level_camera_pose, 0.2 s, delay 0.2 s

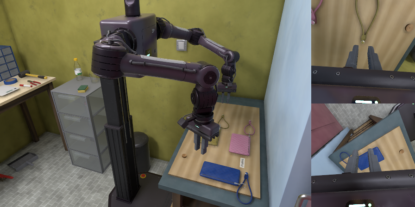R 139 522 626, 0 100 0, -63 0 78, 20. L 411 654 1234, 1 100 -1, -98 1 21, 20. Base. Camera 1650, -2 47 88, 100 4 0
R535631407500600500437500578020 L603664558501600499402501521020 B500500500

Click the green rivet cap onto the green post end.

R535631406500600500437500578020 L602650553500600499402500521069
